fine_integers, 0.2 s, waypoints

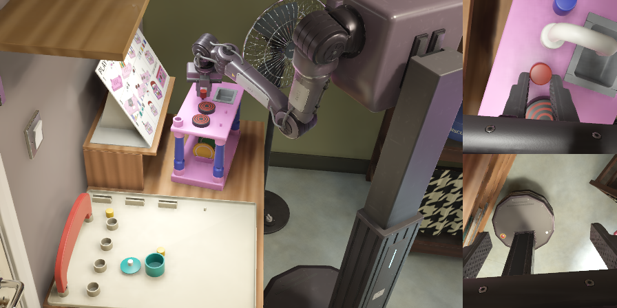R 410 -171 1220, 0 0 -100, 0 -100 0, 110. L 539 255 1025, 26 -15 -95, -48 -88 0, 22. Base. Camera -754 1027 1995, 64 -45 -63, -53 -85 7
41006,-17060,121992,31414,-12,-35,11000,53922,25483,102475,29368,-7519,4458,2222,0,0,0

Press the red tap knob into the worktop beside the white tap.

41013,-17050,121988,31417,-11,-56,11000,53957,25445,101526,29378,-7523,4482,1241,0,1,2
